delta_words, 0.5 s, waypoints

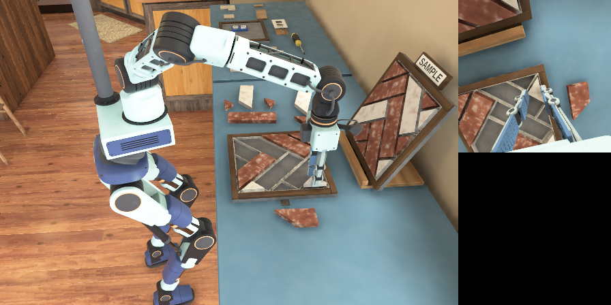R 215 695 742, 0 100 0, 5 0 -100, 31. Base. Camera 1609, -2 63 77, 100 3 0

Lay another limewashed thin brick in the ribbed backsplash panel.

R down 10 tipaway 0 close 10 B500500500
